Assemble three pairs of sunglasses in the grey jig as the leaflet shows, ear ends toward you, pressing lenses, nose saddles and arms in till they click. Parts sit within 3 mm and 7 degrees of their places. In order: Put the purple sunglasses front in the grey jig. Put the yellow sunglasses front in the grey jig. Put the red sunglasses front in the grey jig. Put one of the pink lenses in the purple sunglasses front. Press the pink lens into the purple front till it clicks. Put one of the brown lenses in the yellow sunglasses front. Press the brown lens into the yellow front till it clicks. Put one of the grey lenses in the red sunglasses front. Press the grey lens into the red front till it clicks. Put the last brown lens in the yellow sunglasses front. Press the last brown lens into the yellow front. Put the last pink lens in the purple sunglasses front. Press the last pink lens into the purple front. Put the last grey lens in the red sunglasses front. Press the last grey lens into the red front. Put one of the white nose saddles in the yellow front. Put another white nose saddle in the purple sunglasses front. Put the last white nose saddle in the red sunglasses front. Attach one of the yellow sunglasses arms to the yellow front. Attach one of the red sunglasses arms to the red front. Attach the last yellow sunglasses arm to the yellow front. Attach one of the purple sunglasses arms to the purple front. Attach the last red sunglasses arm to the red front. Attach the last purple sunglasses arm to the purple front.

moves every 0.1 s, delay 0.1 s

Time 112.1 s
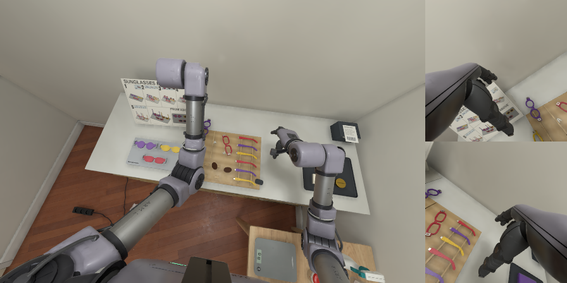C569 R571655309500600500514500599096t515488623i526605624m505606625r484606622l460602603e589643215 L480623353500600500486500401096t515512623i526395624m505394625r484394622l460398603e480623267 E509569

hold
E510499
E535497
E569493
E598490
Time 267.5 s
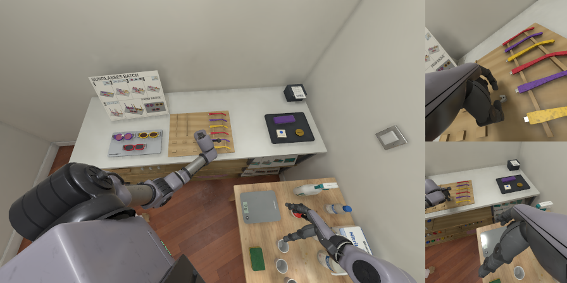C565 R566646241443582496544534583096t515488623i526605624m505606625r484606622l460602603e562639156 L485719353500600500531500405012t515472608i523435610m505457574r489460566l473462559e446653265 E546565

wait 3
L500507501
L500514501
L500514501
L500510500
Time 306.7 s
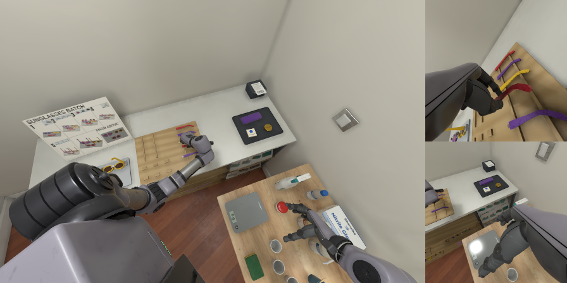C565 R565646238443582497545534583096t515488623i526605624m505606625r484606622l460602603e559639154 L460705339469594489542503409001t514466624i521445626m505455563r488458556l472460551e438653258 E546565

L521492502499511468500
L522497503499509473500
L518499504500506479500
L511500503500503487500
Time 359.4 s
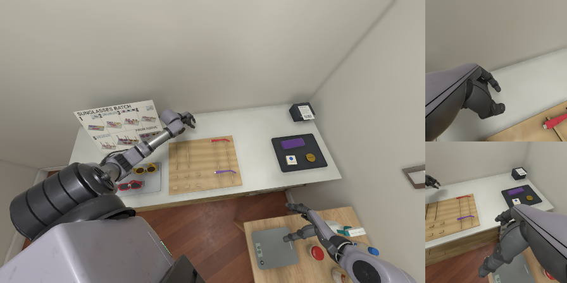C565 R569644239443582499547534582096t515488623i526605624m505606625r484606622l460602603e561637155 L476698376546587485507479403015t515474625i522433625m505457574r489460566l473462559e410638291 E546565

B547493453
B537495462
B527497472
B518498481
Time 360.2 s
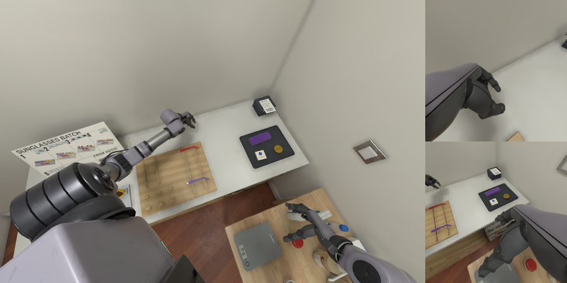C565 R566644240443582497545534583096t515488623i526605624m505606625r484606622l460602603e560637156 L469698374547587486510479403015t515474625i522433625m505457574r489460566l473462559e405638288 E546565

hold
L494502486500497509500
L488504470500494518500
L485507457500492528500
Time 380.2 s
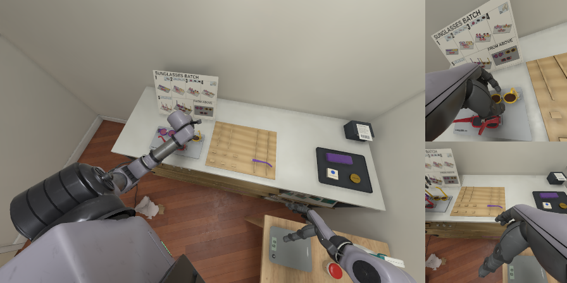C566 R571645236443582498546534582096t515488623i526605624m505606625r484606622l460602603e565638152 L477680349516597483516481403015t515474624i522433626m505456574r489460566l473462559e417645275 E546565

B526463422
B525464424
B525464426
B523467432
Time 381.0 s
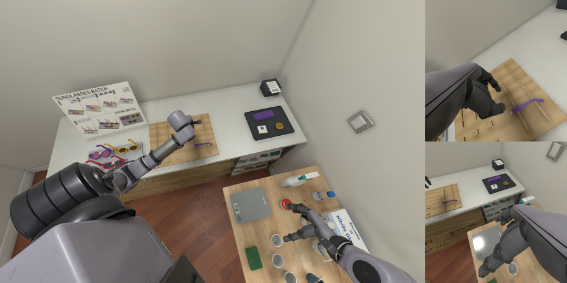C565 R571646238443582498546534582096t515488623i526605624m505606625r484606622l460602603e565640154 L477681352516597483516481403015t515474624i522433626m505456574r489460566l473462559e417647277 E546565

B509488474
B505493485
hold
hold
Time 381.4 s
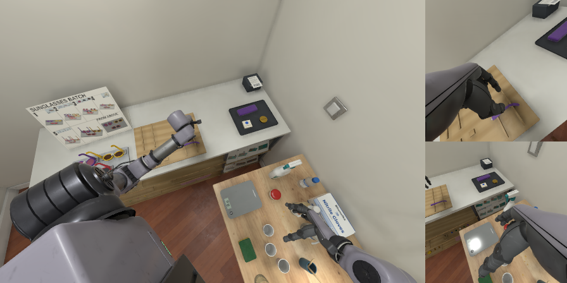C565 R569645241443582496544534583096t515488623i526605624m505606625r484606622l460602603e564638157 L472680352516597484518481404015t515474624i522433626m505456574r489460566l473462559e414645276 E545565

hold
hold
hold
L492500498501497509500
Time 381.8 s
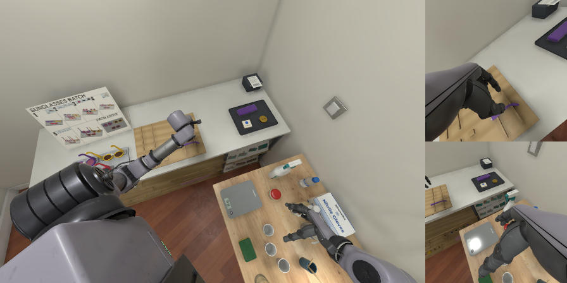C565 R569645241443582496543534583096t515488623i526605624m505606625r484606622l460602603e564638157 L471680352516597484519481404015t515474624i522433626m505456574r489460566l473462559e413645276 E546565

L483501495502493518500
L478503492503489527500
L474508491503487534500
L481528492503488533500
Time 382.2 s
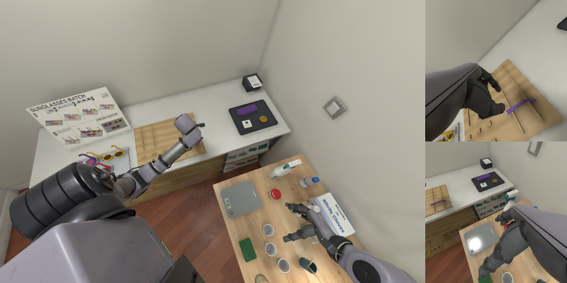C565 R568645241443582496543534583096t515488623i526605624m505606625r484606622l460602603e564638157 L462681350489599487534492406015t515474624i522433626m505456574r489460566l473462559e423649272 E546565

L490550495502490528500
L496561496502492524500
L500559498502494519500
L501547499502496513500
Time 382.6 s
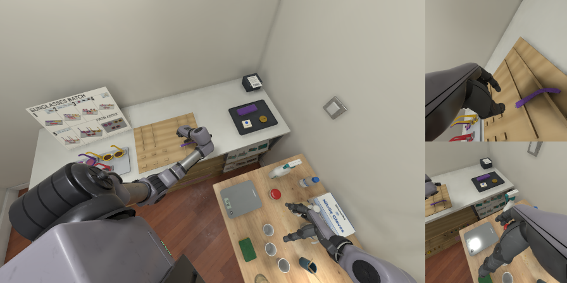C565 R569645241443582496543534583096t515488623i526605624m505606625r484606622l460602603e564639157 L457701348454587485547510412015t515474624i522433626m505456574r489460566l473462559e442652267 E546565

L500531499502497509500
L500516500501499505500
L500506500
hold
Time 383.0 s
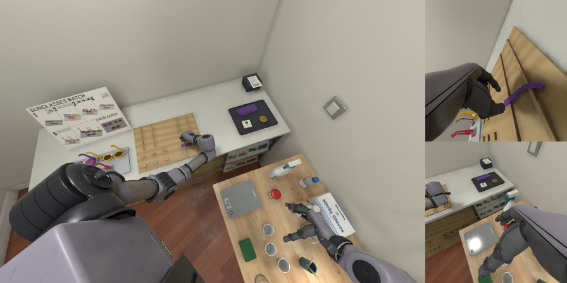C565 R569645241443582496543534583096t515488623i526605624m505606625r484606622l460602603e564638157 L457712348444582485548517414015t515474624i522433626m505456574r489460566l473462559e451651271 E546565

hold
hold
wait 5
L499500500
hold
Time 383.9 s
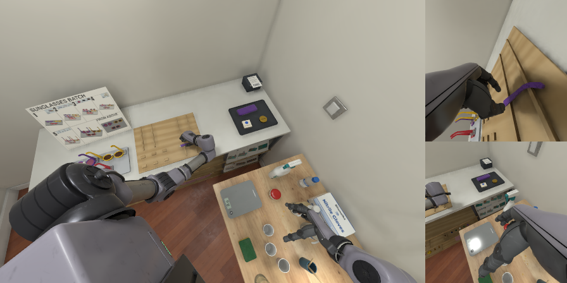C565 R569645241443582496543534583096t515488623i526605624m505606625r484606622l460602603e564638157 L457712348445582485548517414015t515474624i522433626m505456574r489460566l473462559e450651271 E546565

hold
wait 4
L500509500
L500518500
L500518500
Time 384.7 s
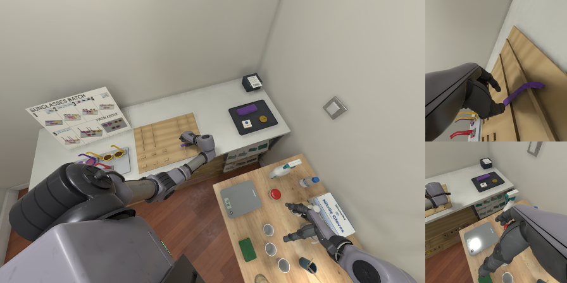C565 R569645241443582496543534583096t515488623i526605624m505606625r484606622l460602603e564639157 L456713348445582485548517414015t515474624i522433626m505456574r489460566l473462559e451651271 E546565

L500513500
L501507501
L500502500
hold
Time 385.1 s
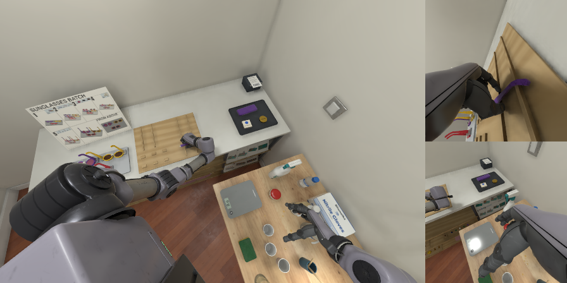C565 R569645241443582496543534583096t515488623i526605624m505606625r484606622l460602603e564638157 L456720348444582485548517414015t515474624i522433626m505456574r489460566l473462559e453650273 E546565

hold
Lt501498500i500503500
Lt500494500i499506500
L500500500
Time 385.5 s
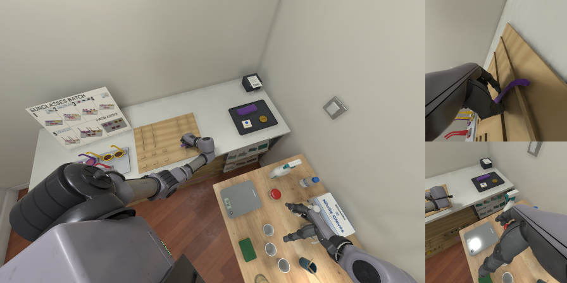C565 R569645241443582496543534583096t515488623i526605624m505606625r484606622l460602603e564638157 L456720348445582485548517414014t515474624i522433626m505456574r489460566l473462559e453650273 E546565

Lt500495500i499506500
Lt500495500i499506500
Lt500496500i499506500
Lt500495500i499507500
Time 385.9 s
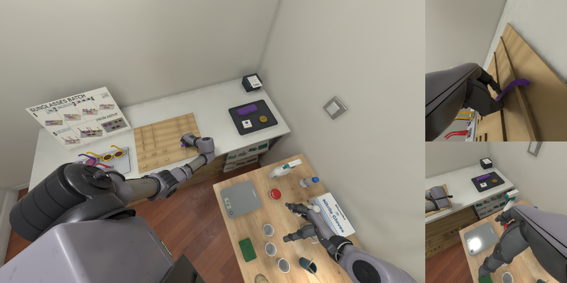C565 R569645241443582496543534583096t515488623i526605624m505606625r484606622l460602603e564638157 L456720348445582485548517414004t515467625i522441626m505456574r489460566l473462559e453650273 E546565

Lt501496499i500506498
Lt501490496i499511495m500500498r500500498l500500498
Lt503484494i499515492m500500497r500500497
Li499515493m500500497l500500497
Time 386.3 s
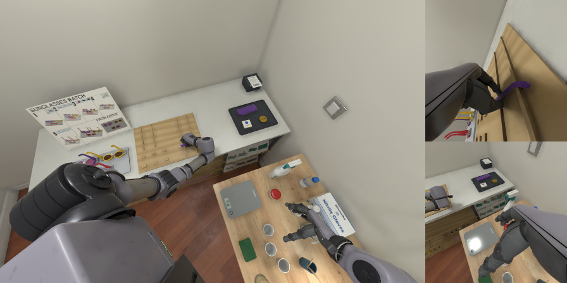C565 R569645241443582496543534583096t515488623i526605624m505606625r484606622l460602603e564639157 L456720348445582485548517414002t514466625i521444626m505456574r489460566l473462559e453650273 E546565

Lt504483495i499515494m500500497r500500497
Lm500500497r500500497l500500498
Lm500500497l500500498
Lt504485495i499517493m500500497r500500497l500500498
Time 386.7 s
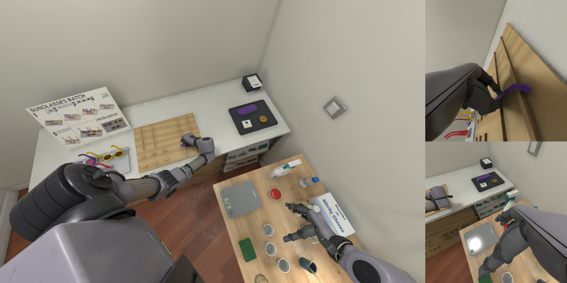C565 R569645241443582496543534583096t515488623i526605624m505606625r484606622l460602603e564638157 L456720348445582485548517414000t514465624i521443626m505456570r489460562l473462556e453650273 E546565

L500498500
L500488500t504487496i499515494m500500497r500499497l500499498
L500476501500500498500m500500497l500499498
L504465508499504489500t504488496i499514495m500500497r500499498l500499498
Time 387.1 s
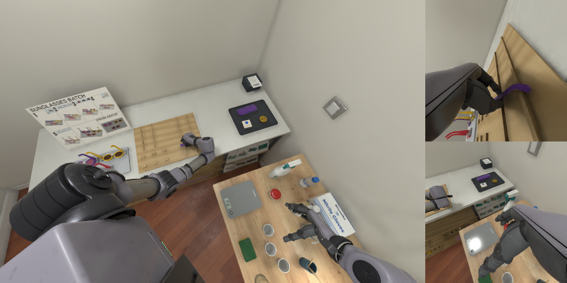C565 R569645241443582496543534583096t515488623i526605624m505606625r484606622l460602603e564638157 L456718348445582485548517414000t514464624i521443626m505456566r488460558l473462554e452650272 E546565

L508459514498508480500m500499498r500499499l500499498
L511460518497512472500i499513495r500499499
L514469519497514467500m500499499r500499499l500499499
L521482521497514467500t503488496r500499499
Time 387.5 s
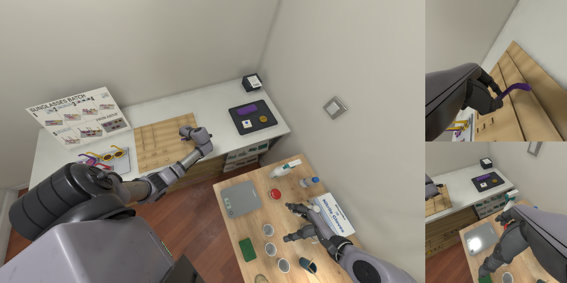C565 R569645241443582496543534583096t515488623i526605624m505606625r484606622l460602603e564638157 L460702353467594487541502409001t514465624i521444626m505455563r488458556l472460551e439652270 E546565

L526493522497513469500
L525498519497510475500
L518500514498507483500
L510500508499503491500
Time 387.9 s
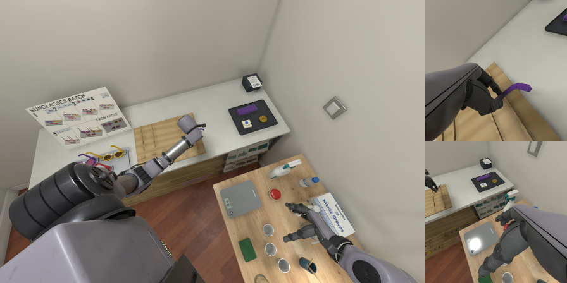C565 R568645241443582496543534583096t515488623i526605624m505606625r484606622l460602603e564638157 L471698361507599486520485403001t514465624i521444626m505455563r488457556l472460551e425648277 E546565

hold
hold
L500501500
B500501501
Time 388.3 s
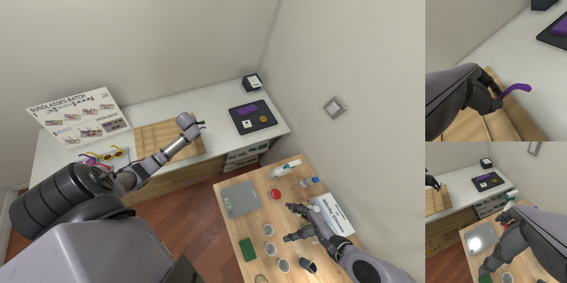C565 R569645241443582496543534583096t515488623i526605624m505606625r484606622l460602603e564638157 L474697363515598485516482403001t514465624i521444626m505455563r488457555l472460551e424647279 E546565

B498504506
B494511515
B490518526
B485526537
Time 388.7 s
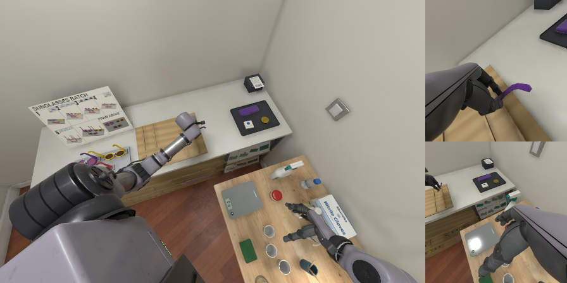C565 R569645243443582496543534584096t515488623i526605624m505606625r484606622l460602603e565638159 L474698365515598485516482403001t514465624i521444626m505455563r488457555l472460551e424647281 E545565

Lt504488496i499512495 B481533547
B478539555
B475544563
B471548569
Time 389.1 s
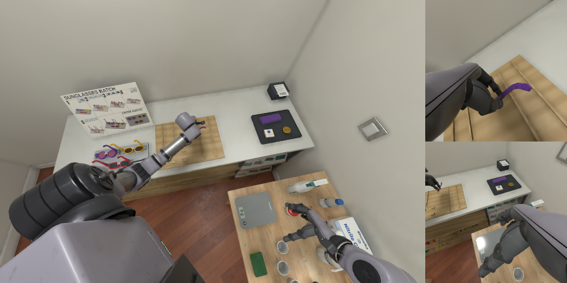C565 R564646241443582496543534584096t515488623i526605624m505606625r484606622l460602603e560640157 L469699363515598485517482403001t514466624i521444626m505455563r488457555l472460551e419648278 E546565

B469550573
B468552576
B467555580
B467555580
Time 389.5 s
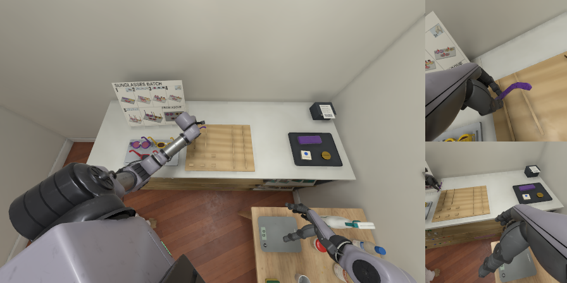C566 R563650242444582494541534584096t515488623i526605624m505606625r484606622l460602603e560643158 L465702362515598485518482403001t514466624i521444626m505455563r488457555l472460551e417652276 E546565

B466554579
B467552576
B471549571
B474545565
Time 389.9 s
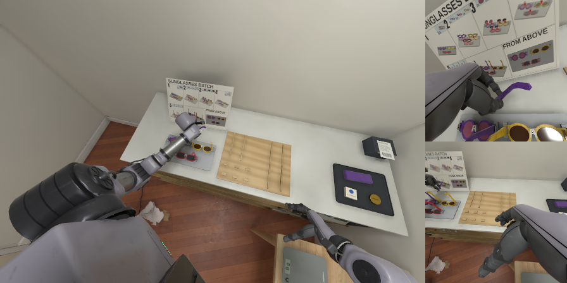C565 R566649247443582494541534584096t515488623i526605624m505606625r484606622l460602603e564642163 L468701367515598485518482403001t514466624i521444626m505455563r488457555l472460551e420651281 E546565

B476541559
B480534549
B484528541
B488521531
